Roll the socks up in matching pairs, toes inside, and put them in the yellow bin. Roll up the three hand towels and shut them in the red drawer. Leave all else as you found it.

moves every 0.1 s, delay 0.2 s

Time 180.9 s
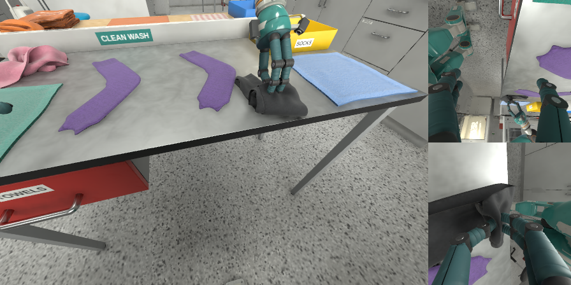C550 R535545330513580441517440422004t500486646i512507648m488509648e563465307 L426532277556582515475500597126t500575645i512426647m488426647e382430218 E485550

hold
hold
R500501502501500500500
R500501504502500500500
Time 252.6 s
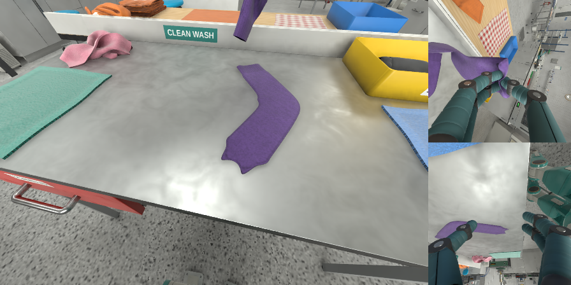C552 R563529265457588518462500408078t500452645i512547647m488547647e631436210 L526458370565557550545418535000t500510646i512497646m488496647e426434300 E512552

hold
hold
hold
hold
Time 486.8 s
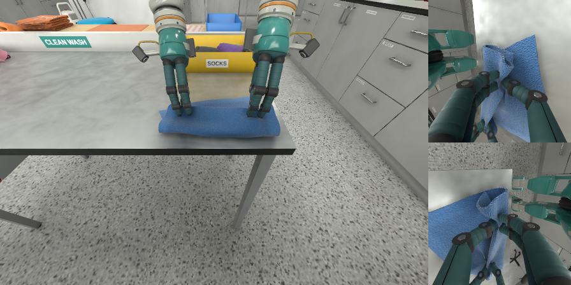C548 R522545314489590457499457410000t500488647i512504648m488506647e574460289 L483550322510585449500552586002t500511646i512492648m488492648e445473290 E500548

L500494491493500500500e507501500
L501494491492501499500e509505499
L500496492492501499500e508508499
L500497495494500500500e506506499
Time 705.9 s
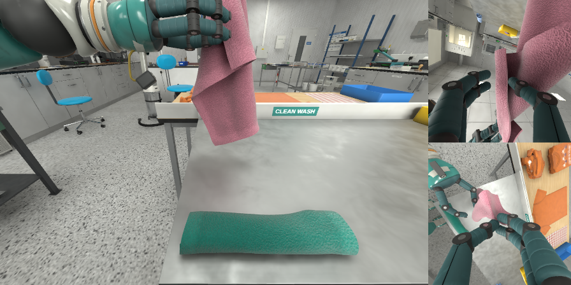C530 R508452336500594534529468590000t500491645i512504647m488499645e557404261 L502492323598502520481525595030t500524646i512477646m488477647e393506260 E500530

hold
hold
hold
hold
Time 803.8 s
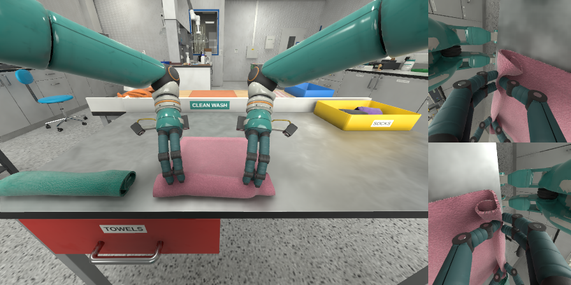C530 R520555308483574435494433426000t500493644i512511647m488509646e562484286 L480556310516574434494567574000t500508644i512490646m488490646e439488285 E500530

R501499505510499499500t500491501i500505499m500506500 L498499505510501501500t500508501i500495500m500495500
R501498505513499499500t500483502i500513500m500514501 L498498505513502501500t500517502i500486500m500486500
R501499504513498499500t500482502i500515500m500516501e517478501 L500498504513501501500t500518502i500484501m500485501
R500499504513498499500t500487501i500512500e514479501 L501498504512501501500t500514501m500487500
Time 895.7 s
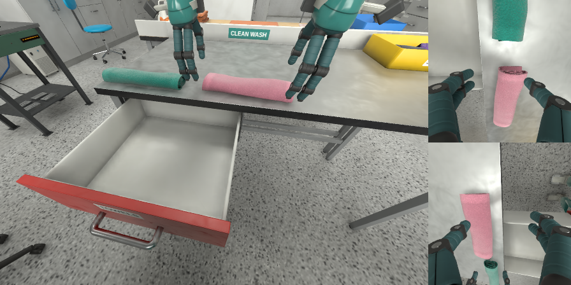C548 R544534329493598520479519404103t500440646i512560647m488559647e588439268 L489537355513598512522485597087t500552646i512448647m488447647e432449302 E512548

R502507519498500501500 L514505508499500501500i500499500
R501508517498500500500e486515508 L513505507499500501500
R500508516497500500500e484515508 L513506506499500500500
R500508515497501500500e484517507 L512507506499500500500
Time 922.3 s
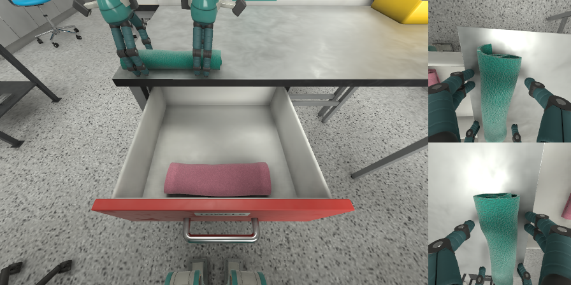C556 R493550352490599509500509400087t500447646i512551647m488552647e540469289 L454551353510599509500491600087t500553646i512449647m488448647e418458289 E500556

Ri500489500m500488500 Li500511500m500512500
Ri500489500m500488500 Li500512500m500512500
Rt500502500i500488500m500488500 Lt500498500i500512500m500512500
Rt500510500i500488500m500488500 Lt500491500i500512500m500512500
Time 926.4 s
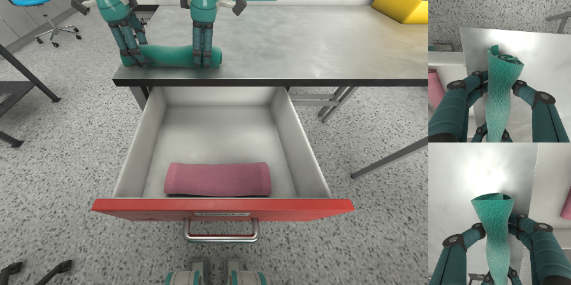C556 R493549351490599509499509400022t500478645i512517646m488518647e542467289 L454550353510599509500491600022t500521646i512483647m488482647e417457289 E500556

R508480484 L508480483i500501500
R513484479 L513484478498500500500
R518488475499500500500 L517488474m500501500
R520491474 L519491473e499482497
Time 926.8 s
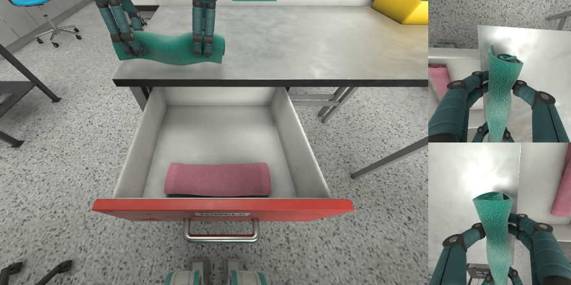C556 R494541347490599509499509400022t500478645i512517646m488518647e549456291 L456541349510599509500491600021t500521646i512483647m488482647e414449287 E500556

R519496474498499500500 L520497473499501500500e503485499
R519500474 L520500474498500500500e505489500
R520504475498500500500 L520504474498500500500m500501500e506494501
R521506474 L521505474e507495501
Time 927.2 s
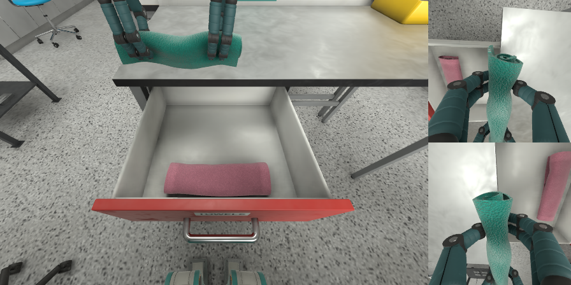C556 R503537334489599507500507400022t500478645i512517646m488518647e562446291 L465537335510599507501493600021t500521646i512483647m488483647e413442286 E500556

R520508475498500500500 L520508475498500500500e509497503
R519509477498500500500e515493497 L520510476t500498500i500501500e511499504
R517511481498500500500 L517511479498500500500e511501504
R515512484 L515512484498500499500e511503504
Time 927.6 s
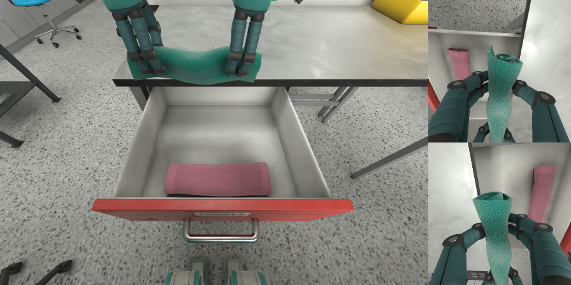C556 R512540322489599505499505400022t500478645i512517646m488518647e572441290 L474540324510599504501496600021t500521646i512483647m488483647e416439287 E500556

R514519486498500499500 L513518487i500502500m500501500e512509505
R512525488498500499500 L513524488498500500500m500502500
R510528491498500500500 L511528490t500498499
R509533491498500500500 L509533491499500500500
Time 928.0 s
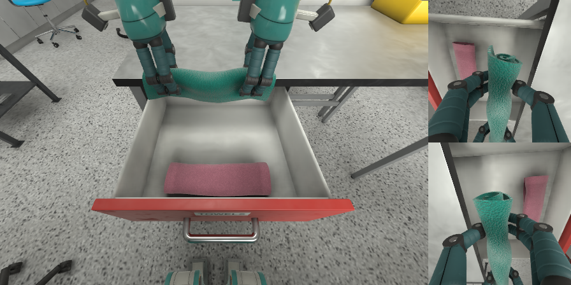C556 R519547315490599502499502400022t500478645i512517646m488518647e576441289 L480547317511599502501498600020t500520646i512484647m488483647e421441289 E500556

R506533494499500500500 L506533494498500500500
R503532496499500500500e495521503 L503532496e510523504
R502532497498500500500e493522503 L501531497499500500500e509522503
R501530499 L500530498499500500500e507522502
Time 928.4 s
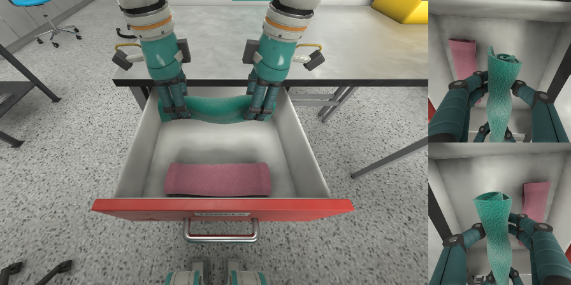C556 R522559312490599500499500400022t500478645i512517646m488518647e577450290 L483559314511599500501500600018t500520646i512484647m488484647e426451291 E500556

R500525499 L500525500e505520500
R499517500500500500500 L500518500e504514500
R500508500 L500509500
R500504499
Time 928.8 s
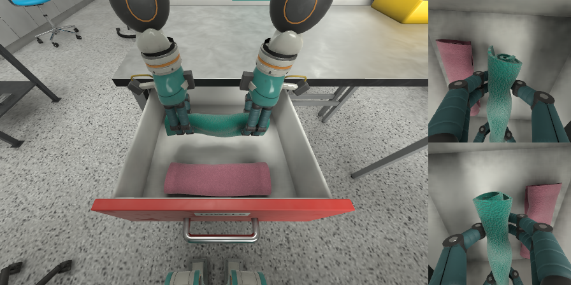C556 R522572311490599498500498400022t500478645i512517646m488518647e574459291 L484572313511599498501502600018t500520646i512484647m488484647e430460292 E500556

R500500500
hold
hold
hold
R500503500 L500503500
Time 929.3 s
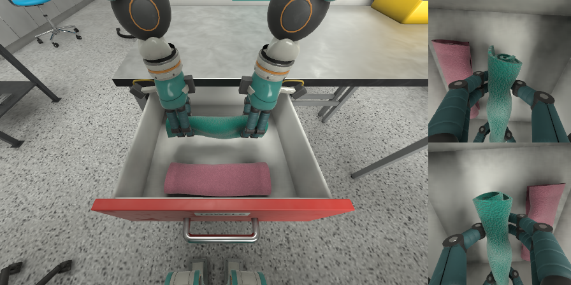C556 R522574311490599498499498400022t500478645i512517646m488518647e574461291 L484574313511599498501502600018t500520646i512484647m488484647e430462292 E500556

R500506500 L500506500499500500500
R500510499499500500500 L500510500
R500512500 L500512500
R500513499499500500500 L500512499
R500512499 L500512499499500500500
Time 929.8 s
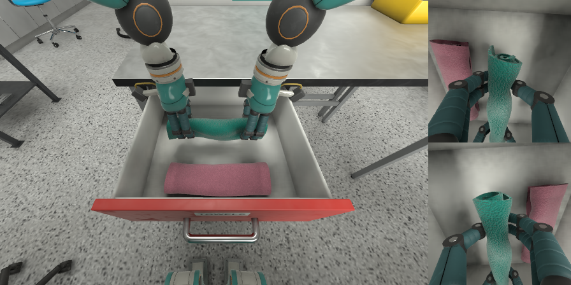C556 R522576311490599498499498400022t500478645i512517646m488518647e573463291 L484576313511599497501503600018t500520646i512484647m488484647e431464292 E500556

R500512498499500500500 L500512498
R500511497498500500500 L500512497498500500500
R500511496497500500500 L500511496497500500500
R500511494496500500500 L500511495497500500500
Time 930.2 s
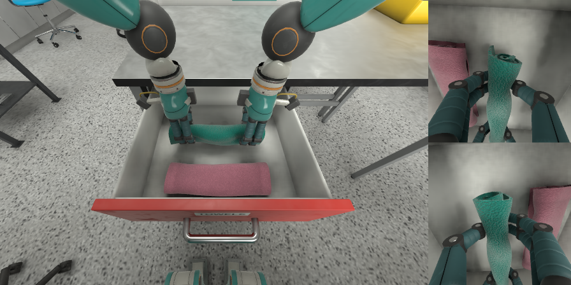C556 R522581311490599497500497400022t500478645i512517646m488518647e573468290 L484581313511599496501504600018t500519646i512484647m488484647e432469291 E500556

R500510492496500500500 L500510492496500500500
R500508491496500500500 L500508491496500500500e502508498
R500507490495500500500 L500507490495500500500e502507498
R500506489494500500500 L500505490494500500500e500508498
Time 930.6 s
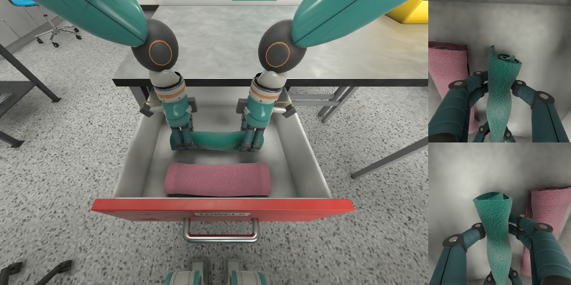C556 R522586309490599492500492400022t500478645i512517646m488518647e572473290 L484586310510599492501508600018t500519646i512484647m488484647e432475290 E500556

R500505488494500500500 L500505488494500500500e499509498
R500504488494500501500 L500504488494500499500e499507498
R500502488495500501500 L500502489495500500500e499504499
R500502488496500500500 L500502488496500500500e498503499
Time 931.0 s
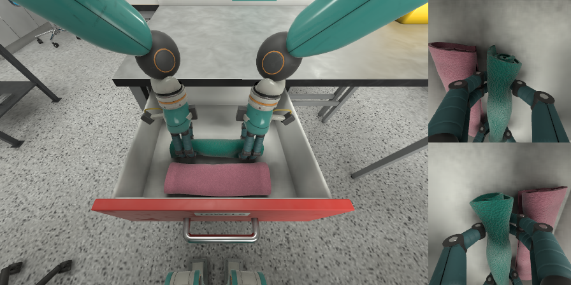C556 R522589303490598483500483401022t500478645i512517646m488518647e573477289 L484589305510598483501517599018t500519645i512484647m488484647e432478290 E500556

R500501488 L500501487497500500500
R500500487498500500500 L499500488498500500500
R500501487498500500500e499497501 L499501487498500500500
R500501487498500500500 L500501487
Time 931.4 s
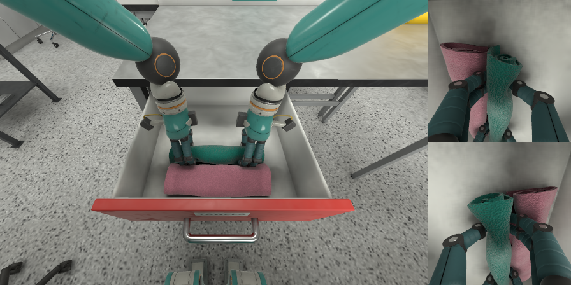C556 R522590298489597478500477403022t500478645i512517646m488518647e574479288 L484590300511597477501523597018t500519645i512484647m488484647e431479289 E500556

R500500488 L500500487499500500500
R500500488499500500500 L500500488499500500500
R500500491499500500500 L500500490499500500500
R500500493 L500500493499500500500
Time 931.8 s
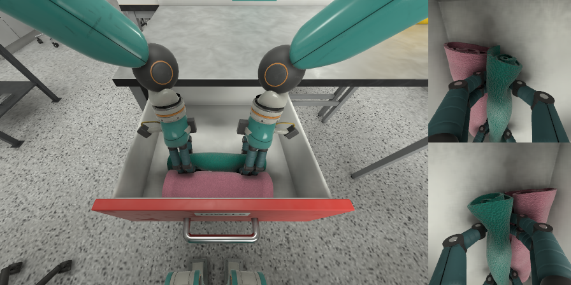C556 R522590292489596475500475403022t500478645i512517646m488518647e574478288 L483590294511596475501525597018t500519645i512484647m488484647e430479289 E500556

R500500496 L500500496
hold
hold
hold
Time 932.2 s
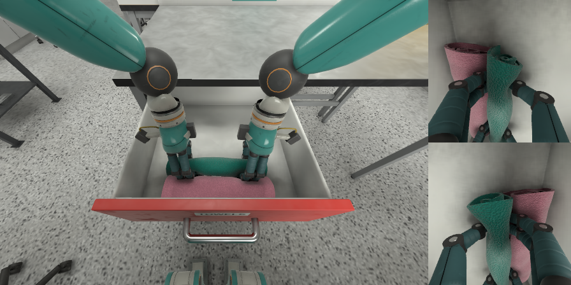C556 R522590289489596474500474403022t500478645i512517646m488518647e574477288 L483590291511596474501526597018t500519645i512484647m488484647e430478289 E500556

R500499499t500499500i500502500m500502499 L500499499t500501501i500499500m500499500
R500498498t500491501i500510501m500510500 L500498498t500510501i500490500m500490500
Rt500484500i500519500m500519500 L499498500t500519500i500479500m500480500
R501499501t500483500i500520500m500520500 Lt500520499i500477499m500478499
R501499503 L500500502t500514499
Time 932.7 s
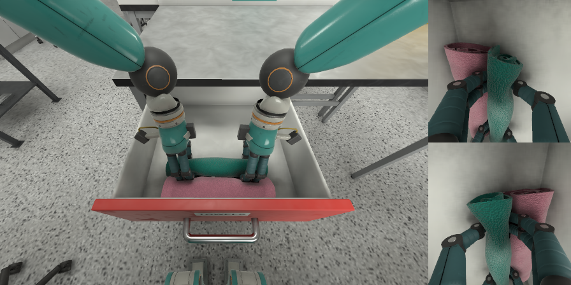C556 R522589288489596474500474403031t500474646i512522647m488523647e574477288 L483589290511596474501526597027t500524646i512480647m488479647e430478289 E500556

R500499503501500500500t500494500 L501500502501500500500i500490499
Rm500503500 L501499502i500497500m500497500
R500499502i500502500 L500499502
L500499502
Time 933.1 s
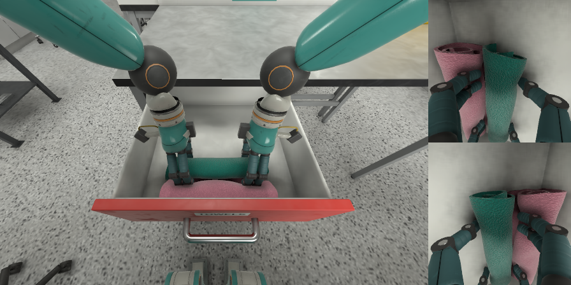C556 R522589289489596475500475403062t500460646i512539647m488539646e575476288 L483589291511596475501525597063t500541645i512460646m488461646e429478289 E500556

R500500502 L500499502
R500500502 L500499502
R500499502 L500499502
R500499502 L500499502
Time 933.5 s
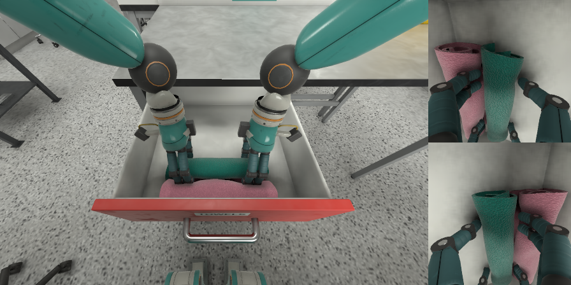C556 R522589290489596475500475403063t500459646i512540647m488540647e575476288 L483589292511596475501525597064t500541645i512460647m488460647e429478289 E500556

R499499502 L500499502
R499499501501500500500 L500500502501500500500
R500499501
hold
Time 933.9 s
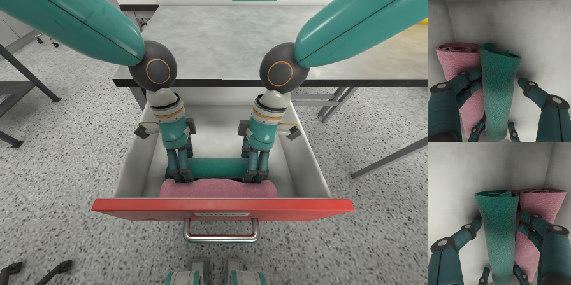C556 R522588291489596475500475403063t500459646i512540647m488540647e575476288 L483588293511596475501525597064t500541645i512460647m488460647e429477289 E500556

R500499500 L500499499
R500494500501500500500 L500493500501500500500e502490502
R500489501502500500500 L500488501502500500500e501484504
R500486502502500500500 L501485502502500500500
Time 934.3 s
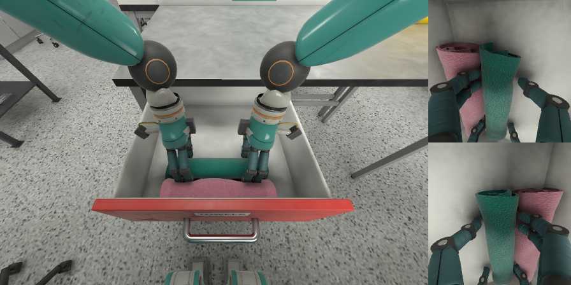C556 R522588291489596476500476403063t500459646i512540647m488540647e575476289 L483588293511596476501524597064t500541645i512460647m488460647e429477289 E500556

R499486501502500500500 L500487500502500500500
R499485503503500500500e499481503 L500485502503500500500
R500486502504500500500 L500485503504500500500
R500486502504500500500 L500486503504500500500
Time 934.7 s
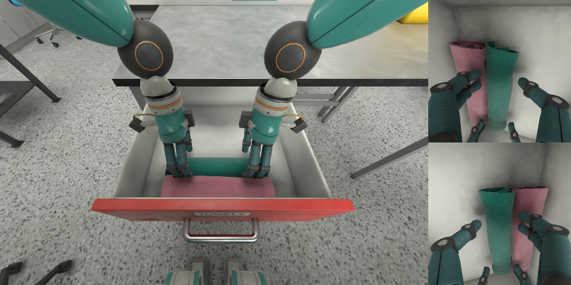C556 R522581292489597480500480402063t500459646i512540647m488540647e576470290 L483582294511597480501521598064t500541645i512460647m488460647e429470291 E500556

R500486503504500500500 L500486502503500500500
R500486504503500500500 L500486503503500500500
R500486504503500500500 L500487504503500500500
R500492502 L500492502502500500500
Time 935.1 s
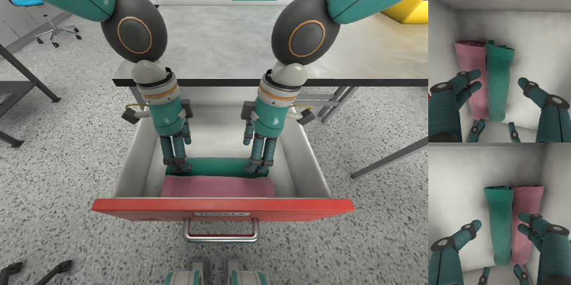C556 R522575293489598485500485401063t500459646i512540647m488540647e575462291 L484575295511598485501515599064t500541645i512460647m488460647e428463292 E500556

R500498500
R500500500
hold
hold
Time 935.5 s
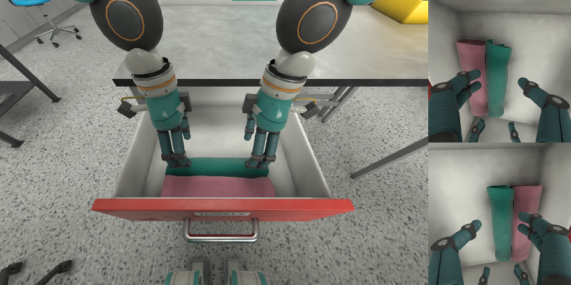C556 R522572294489599487500487401063t500459646i512540647m488540647e576459291 L484572296511599487501513599064t500541645i512460647m488460647e428460292 E500556

hold
R500492503502500500500t500491500i500508500m500508500 L500492503501500500500t500508500i500492500m500492500
R499482507503500500500t500488500i500512500m500512500 L499483507503500500500t500512500i500488500m500488500e500482500
R499472513504500500500t500489500 L499473513505500500500
R499467517505500500500e502472497 L499467517505500501500
